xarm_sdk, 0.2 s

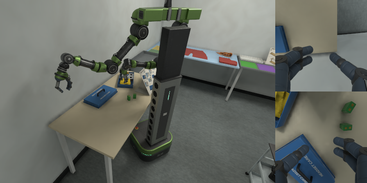R 229 295 196, 0 -1 -100, -99 -13 0, 48, tips 0 -33 145, 12 32 146, -12 32 146. L 22 873 364, 0 0 -100, -42 91 0, 33, tips 0 25 146, 12 -24 146, -12 -25 147. Base. Camera -1053 897 1014, 71 -43 -56, -49 -87 6
right.set_servo_cartesian([229.0, 295.4, 196.2, -179.9, -0.3, -82.6])
right.set_gripper_position(320)
right.move_thumb(0.0, -32.6, 145.1)
right.move_index(11.5, 32.0, 146.4)
right.move_middle(-11.5, 31.9, 146.4)
left.set_servo_cartesian([22.3, 873.0, 363.6, -179.8, -0.1, -155.0])
left.set_gripper_position(220)
left.move_thumb(0.0, 25.5, 145.5)
left.move_index(11.5, -24.0, 146.2)
left.move_middle(-11.5, -24.6, 146.8)
base.move(0.0, 0.0, 0.0)

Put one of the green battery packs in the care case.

right.set_servo_cartesian([178.5, 298.5, 174.1, -179.9, -0.2, -81.9])
right.set_gripper_position(325)
right.move_thumb(0.0, -32.3, 145.2)
right.move_index(11.5, 32.3, 146.5)
right.move_middle(-11.5, 31.8, 146.5)
left.set_servo_cartesian([22.5, 872.8, 363.5, -179.8, -0.2, -155.0])
left.set_gripper_position(218)
left.move_thumb(0.0, 25.6, 145.5)
left.move_index(11.5, -24.1, 146.1)
left.move_middle(-11.5, -24.5, 146.9)
base.move(0.1, -0.1, 0.0)
